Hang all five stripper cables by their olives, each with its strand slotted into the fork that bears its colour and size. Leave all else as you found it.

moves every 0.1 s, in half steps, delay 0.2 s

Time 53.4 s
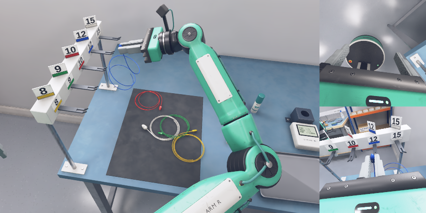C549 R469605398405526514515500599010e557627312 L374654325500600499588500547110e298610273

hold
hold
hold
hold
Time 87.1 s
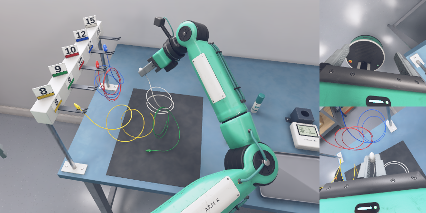C549 R486627398431571511539524589013e556628314 L374654326500600499588500547110e297609273

R475442552529486533500
R465448549529488533500
R461456544527490531500
R459464536523494526500
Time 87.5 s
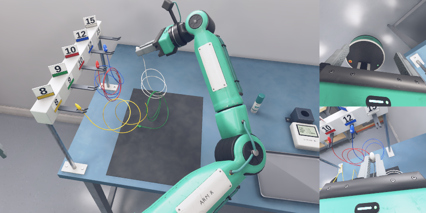C549 R481613411413547514522511597013e549629323 L374654325500600499588500547110e298609273

R460474527517496520500
R469482516509498514500
R481490506504500507500
hold
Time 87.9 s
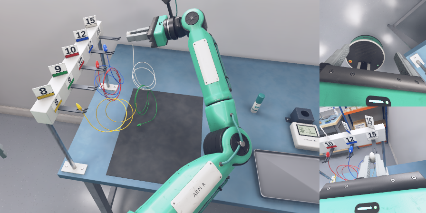C549 R474607418406530515516501599013e544631328 L374654326500600499588500547110e297609273

hold
hold
hold
hold
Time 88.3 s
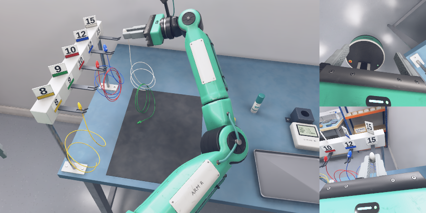C549 R471606419405526516516500599013e543631329 L374654325500600499588500547110e298609273

hold
R493498498
R489500499
R481502500
